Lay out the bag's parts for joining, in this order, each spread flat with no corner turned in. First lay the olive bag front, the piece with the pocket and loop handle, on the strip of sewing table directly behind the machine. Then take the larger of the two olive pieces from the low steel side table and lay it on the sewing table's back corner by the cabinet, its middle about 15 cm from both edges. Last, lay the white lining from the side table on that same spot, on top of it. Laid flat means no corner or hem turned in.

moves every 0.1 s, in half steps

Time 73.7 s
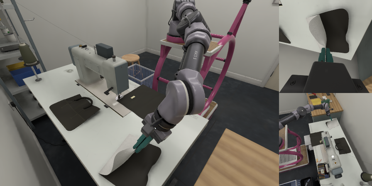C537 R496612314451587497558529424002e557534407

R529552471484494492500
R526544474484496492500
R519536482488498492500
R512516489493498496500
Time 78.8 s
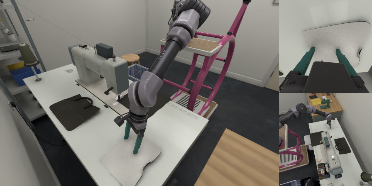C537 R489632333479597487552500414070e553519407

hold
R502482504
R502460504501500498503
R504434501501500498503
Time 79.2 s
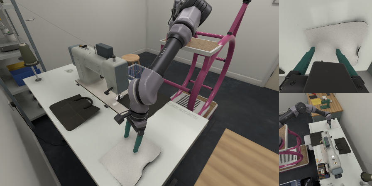C537 R489628334479597488551500414070e553516407

R508418503501500498506
R513406506502500497500
R518406509503500495509
R519410508504500493500
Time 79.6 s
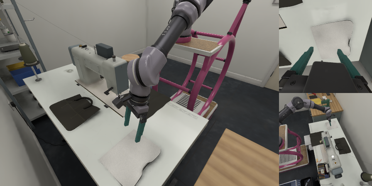C537 R491609334482598489551500414079e557502409

R517418506
R510436507502500497500
R508454505502500497500
R504476505
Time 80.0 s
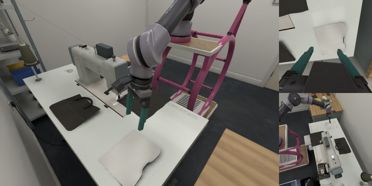C537 R494596335485598491551500414079e558493411

hold
R502498501
hold
hold
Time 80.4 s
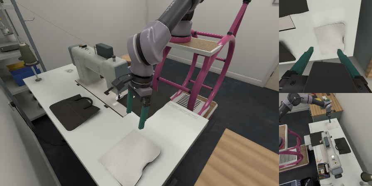C537 R494595335485598491551500414079e558492411

hold
hold
hold
hold
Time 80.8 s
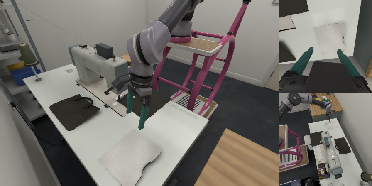C537 R494595335485598491551500414079e558492411

hold
hold
hold
hold
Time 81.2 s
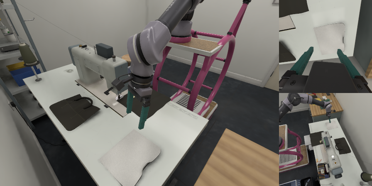C537 R494595335485598491551500414079e558492411

done
